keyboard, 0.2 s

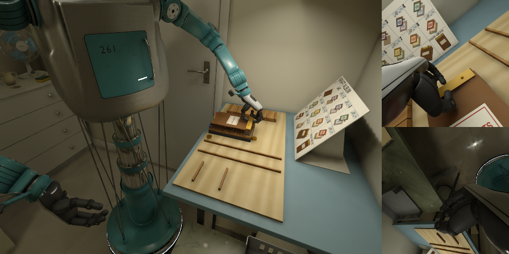R -230 424 293, 100 2 -4, -2 100 4, 24, tips 15 27 124, 21 67 125, 5 66 125. L 288 469 807, -9 99 -10, -92 -4 40, 9, tips 18 -30 107, 18 -63 108, 6 -45 63. Base. Camera 540, 0 52 85, 100 1 0

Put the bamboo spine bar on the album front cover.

L> x9
